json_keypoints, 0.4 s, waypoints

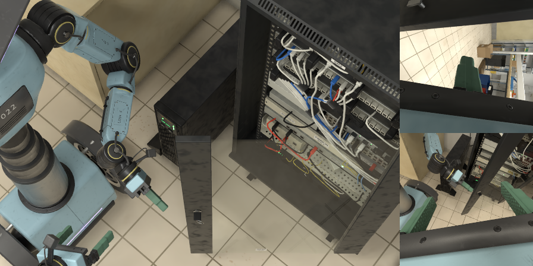R 442 -86 1010, -17 84 -51, 83 41 39, 110. L 454 137 723, 92 -1 -40, 36 -37 85, 0. Camera 948 -221 2543, -28 30 -91, 76 65 -2
{"right": {"points": [463.0, -186.7, 1071.8, 388.5, -112.2, 985.0, 495.8, -59.2, 1035.7]}, "left": {"points": [344.0, 138.5, 770.8, 457.7, 133.1, 731.7, 450.5, 140.5, 714.7]}}

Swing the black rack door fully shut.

{"right": {"points": [463.1, -186.7, 1071.7, 388.6, -112.2, 985.0, 495.9, -59.2, 1035.7]}, "left": {"points": [383.4, 101.8, 773.7, 491.5, 133.0, 730.7, 481.5, 138.2, 714.1]}}
